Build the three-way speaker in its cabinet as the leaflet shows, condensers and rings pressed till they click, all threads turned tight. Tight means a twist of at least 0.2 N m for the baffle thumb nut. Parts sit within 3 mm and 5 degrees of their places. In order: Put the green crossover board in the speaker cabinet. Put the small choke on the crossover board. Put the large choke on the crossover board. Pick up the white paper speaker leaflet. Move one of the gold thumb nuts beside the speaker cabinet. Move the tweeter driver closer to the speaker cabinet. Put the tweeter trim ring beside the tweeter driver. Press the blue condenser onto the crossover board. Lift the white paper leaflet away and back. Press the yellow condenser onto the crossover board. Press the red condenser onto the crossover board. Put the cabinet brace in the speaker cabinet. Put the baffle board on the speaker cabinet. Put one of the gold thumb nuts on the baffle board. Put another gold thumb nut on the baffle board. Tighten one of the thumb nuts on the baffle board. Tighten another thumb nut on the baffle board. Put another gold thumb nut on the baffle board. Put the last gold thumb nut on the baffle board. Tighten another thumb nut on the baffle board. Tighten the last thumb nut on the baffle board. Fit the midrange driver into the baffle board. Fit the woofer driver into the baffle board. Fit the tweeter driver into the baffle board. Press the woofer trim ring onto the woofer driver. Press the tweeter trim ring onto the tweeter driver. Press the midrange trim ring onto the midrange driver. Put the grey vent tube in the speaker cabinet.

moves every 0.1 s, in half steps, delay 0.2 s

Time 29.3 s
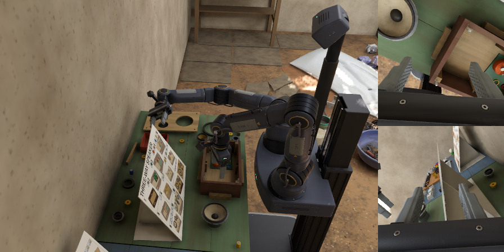C539 R467750557495500400414550504050e548755626 L534763498500600501473499596082e591663462

hold
hold
hold
R502498499
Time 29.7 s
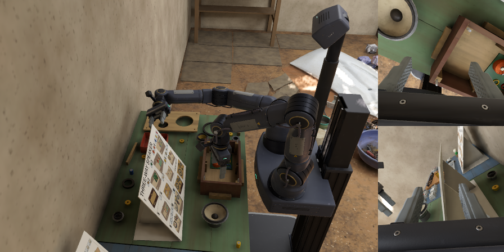C539 R467749557496500400414550504050e547754626 L534762498500600501473499596082e591663462

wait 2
R507498483
R509498467
R509498446
R502498432
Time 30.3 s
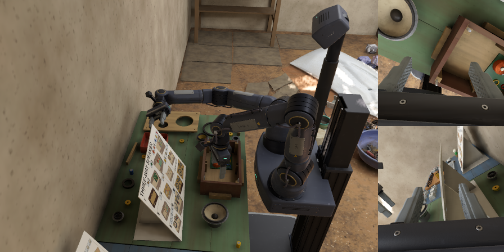C539 R468749553496500400414550504050e547755626 L534762498500600501473499596082e591663462

R500498425
R499500429
R501498444
R502498463e491506481
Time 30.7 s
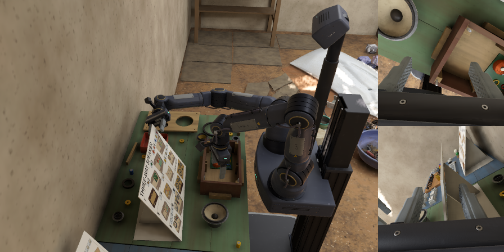C539 R467749538496500400414550504050e545755621 L534763498500600501473499596082e591663462

R501498482e497508489
hold
hold
hold
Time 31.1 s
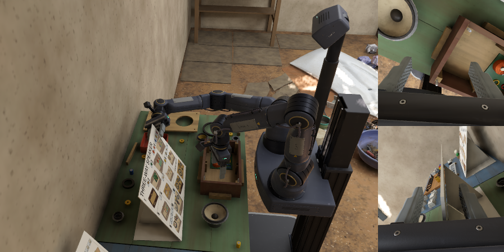C539 R467749533496500400414550504050e543756619 L534763498500600501473499596082e591663462

hold
R502498501500500500460
R502498501500500500460
R502498499500500500460
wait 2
R502500501499500502462
hold
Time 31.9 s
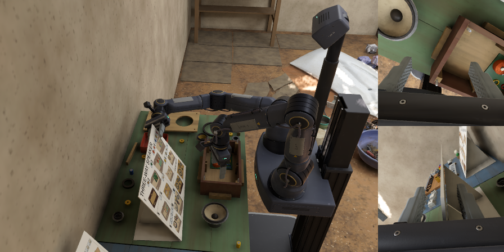C539 R467749533495500400414550504031e543756619 L534763498500600501473499596082e591663462

hold
hold
hold
hold
hold
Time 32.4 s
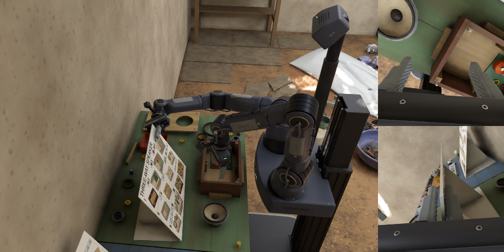C539 R467749533495499400413550504010e543756619 L534763498500600501473499596082e591663462

R504492499
R504466499
R504434501
R504410501
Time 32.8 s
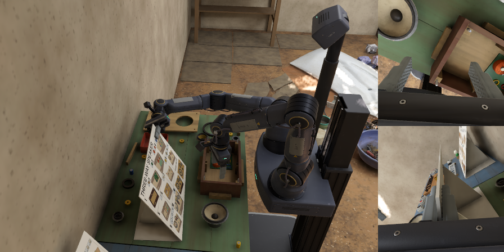C539 R467749533495500400413550504003e543754619 L534763498500600501473499596082e591663462

R503402503496502499500
R507402512494508498500
R514408525494516500500
R526426549496522501500e543476570
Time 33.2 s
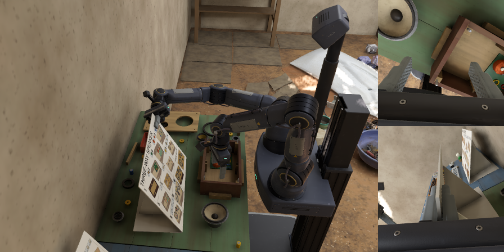C539 R467730534495501400413550505003e544743621 L534763497500600501473499596082e591663462

R537446568498526499500e561480587
R542472580498526499500e576488592
R546486583498526499500e580496584
R546496583498526499500e583500575
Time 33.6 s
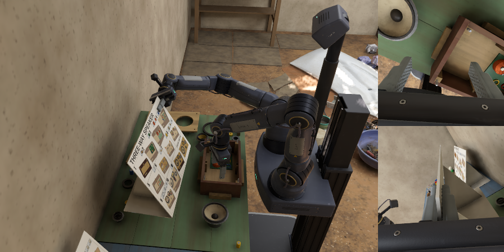C539 R473716545476500403416550521003e557737639 L534762498500600501473499596082e591663462

R546498583498526499500e589500568
R547498584496526501500
R547498584496528501500
R546498583498526499500
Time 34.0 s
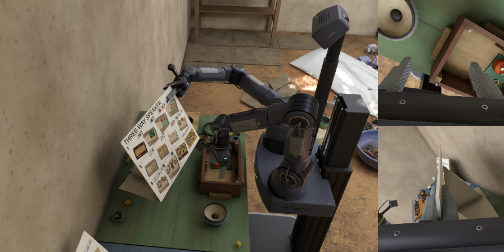C539 R483716564456500410422550539003e578736655 L534762498500600501473499596082e591663462

R547498586498526499500
R547498584498526501500
R547498586498528501500
R547498586498528501500
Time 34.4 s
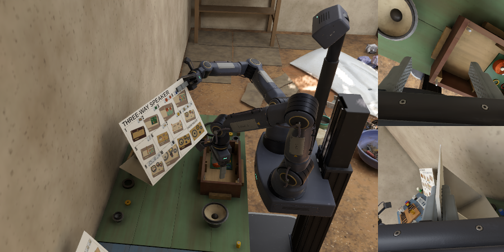C539 R492716583437500422433550554003e601733663 L534762498500600501473499596082e591663462

R547498586498528501500
R547498586498528501500
R547496586498528501500
R547496584498526501500
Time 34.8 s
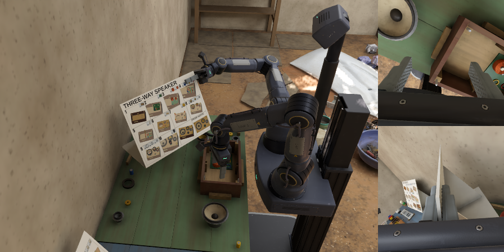C539 R503717603422501438446550568003e624730664 L534762498500600501473499596082e591663462

R548498588498528501500
R549498586497528503500
R549496586497528503500
R549496586497528503500
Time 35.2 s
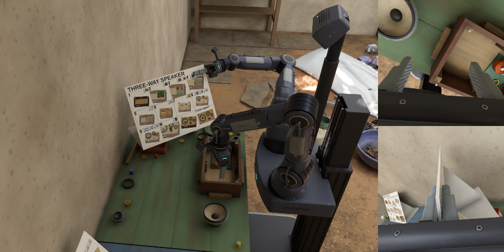C539 R513717622410501456462550578003e644728660 L534762498500600501473499596082e591663462

R549496586499528502500
R548498588499528502500
R549498584499528504500
R545496577497526503500
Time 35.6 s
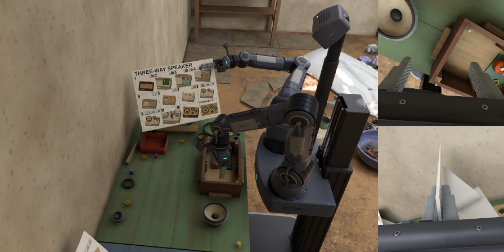C539 R523717642403502476480550584003e659727653 L534762498500600501473499596082e591663463

R537496562497520503500
R520496533499510504500
R508496508
R501496498
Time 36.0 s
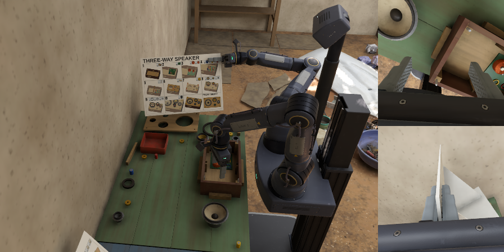C539 R532717657400501493495551586003e667726648 L534762498500600501473499596082e591663462

R501496498499500504500
L497502497500498500460
L470510496499498502460
R501498496499500504500 L439520496499500504460
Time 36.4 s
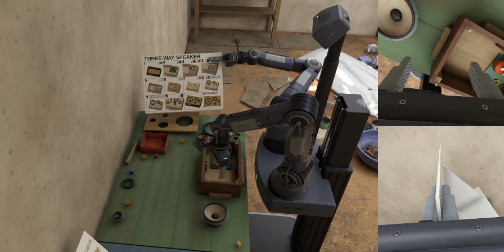C539 R532717658400501494495550586003e667727648 L534762498500600501473499596082e591663463

L415528493499500504500
L400532493498500506462
R501494498501500504500 L394534492498500508500
L392534491497500510500
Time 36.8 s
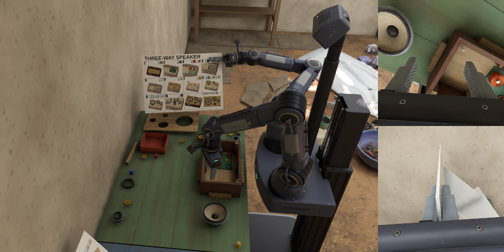C539 R532717658400500494495551586003e667727648 L520767497498600500472500596053e577665471

R503496497 L396532492498500508500
L396532492500500508500
L394532492500500508500
L394532492498500508500
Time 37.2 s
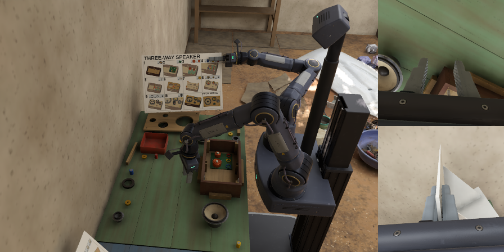C539 R532717658400500494494550586003e667728648 L496775496493600498472500596037e560674478

L396532494497500510500
L396532494499500510500
L394532494500500508500
L396532492498500508500
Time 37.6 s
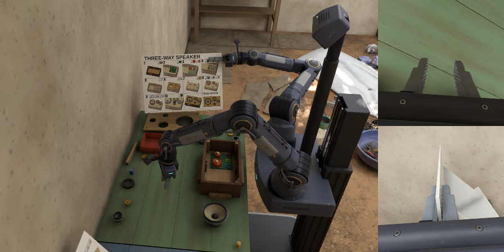C539 R532717658400500494494550586003e667728648 L473782495488599496472500596037e545687482

L394532494498500508500
L396530494498500508500
L412526494500500508500
L431520495500500508500
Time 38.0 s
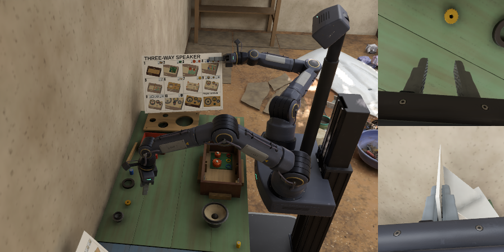C539 R532717658400500494494550586003e667728648 L450790493484599495472500596037e531708485

L462510496
L490502497
hold
hold
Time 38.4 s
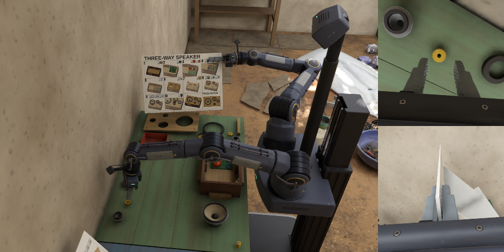C539 R532717658400500494494550586003e667728648 L437794493480598494472500596037e526722487

hold
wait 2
L501498496
hold
hold
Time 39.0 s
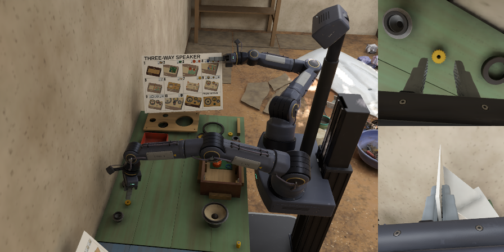C539 R532717658400500494494550586003e667728648 L437793493480598494472500596037e526721487

hold
L499524496
L496548491
L496556493
L499550496500502500500
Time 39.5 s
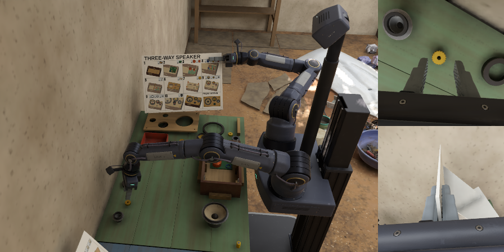C539 R532717658400500494494550586003e667728648 L437797492480598494472500596037e525725486

L502536499
L501520498
L502510499
hold
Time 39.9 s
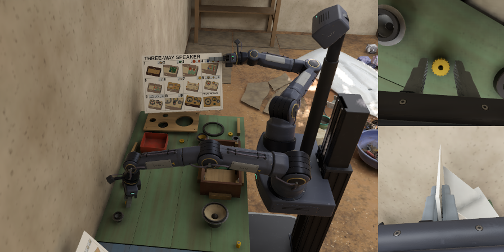C539 R532717658400500494494550586003e667728648 L436807492480598494473500596037e524731487

hold
hold
L501498496500500500463
hold
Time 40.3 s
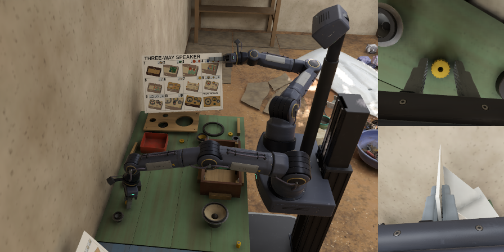C539 R532717658400500494494550586003e667728648 L436808492480598494473500596037e524731487

hold
hold
hold
L502498499
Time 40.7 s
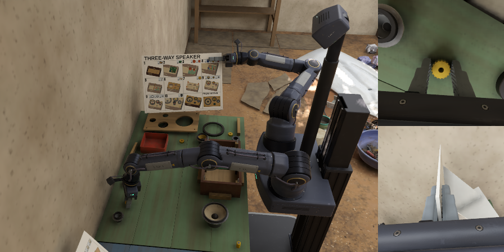C539 R532717658400500494494550586003e667728648 L436808491480598494473500596024e524732487

L515498498500498500500
L540496499500494500500
L561494498500492500500
L579490499500488500500
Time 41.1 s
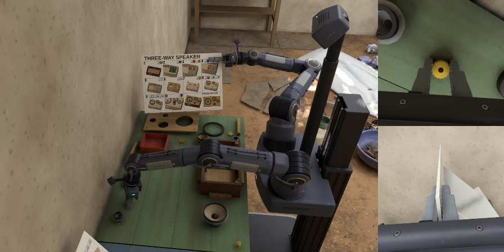C539 R532717658400500494494550586003e667728648 L440808491480598494471500596024e525724486

L596490497500484500500
L609490497501480498500
L615492496501478498500
L615492496501478498500
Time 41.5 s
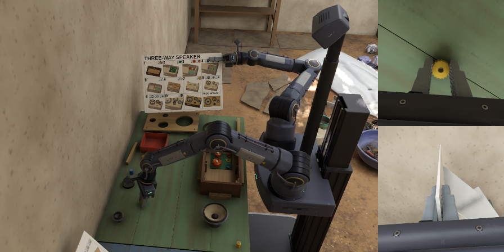C539 R532717658400500494494550586003e667728648 L459806491480598492460500592024e534703487

L615492496501478498500
L615490496501478498500
L611492497501480498500
L611492495501480498500
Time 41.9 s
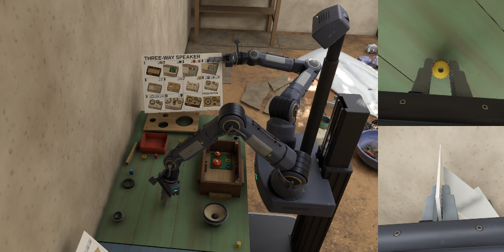C539 R532717658400500494494550586003e667728648 L483804491482598489446499584024e545688491

L607492496500480500500
L601492497500480500500
L580494497499484498500
L547496496499492498500
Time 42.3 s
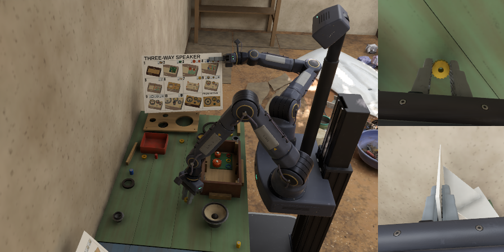C539 R532717658400500494494550586003e667728648 L506802491483598487434499575024e556678496

L518498497
L504498499
hold
hold
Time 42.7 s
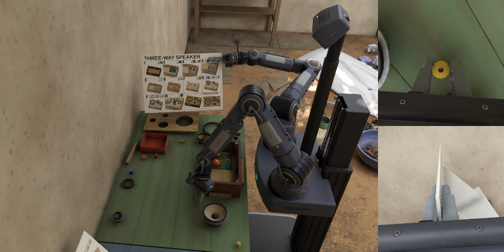C539 R532717658400500494494550586003e667728648 L512802490485598486431500572024e559676498

L501502498
L499508498502498501500
L498516499
L500524500500500500500
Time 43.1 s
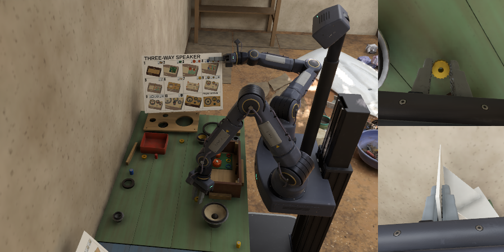C539 R532717658400500494494550586003e667728648 L512803491485598486430500572024e558677498

L501524498
L501518496
L503508497
hold
